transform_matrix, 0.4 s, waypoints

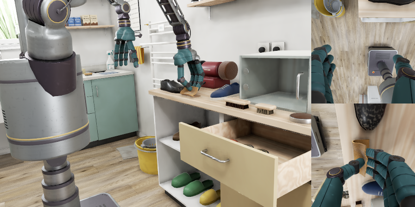R 825 -1 249, 14 -2 -99, 99 1 14, 2, tips 0 -9 231, 37 17 234, 0 21 235, -37 18 234. L 598 374 401, 0 0 -100, 0 -100 0, 202, tips 0 120 232, 37 -117 234, 0 -117 234, -37 -117 234. Camera -160 -1267 523, 49 84 -22, 86 -51 -7
right matrix: -0.010 0.991 0.136 0.825 1.000 0.013 -0.019 -0.001 -0.020 0.136 -0.991 0.249; gripper: 0.002; thumb: 0.000 -0.009 0.231; index: 0.037 0.017 0.234; middle: 0.000 0.021 0.235; ring: -0.037 0.018 0.234
left matrix: 1.000 -0.001 0.002 0.598 -0.001 -1.000 0.000 0.374 0.002 0.000 -1.000 0.401; gripper: 0.202; thumb: 0.000 0.120 0.232; index: 0.037 -0.117 0.234; middle: 0.000 -0.117 0.234; ring: -0.037 -0.117 0.234

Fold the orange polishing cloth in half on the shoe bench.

right matrix: -0.011 1.000 -0.001 0.849 1.000 0.011 -0.003 -0.001 -0.003 -0.001 -1.000 0.236; gripper: 0.000; thumb: 0.000 -0.007 0.230; index: 0.037 0.017 0.233; middle: 0.000 0.018 0.234
left matrix: 1.000 -0.001 0.000 0.598 -0.001 -1.000 0.001 0.373 0.000 -0.001 -1.000 0.401
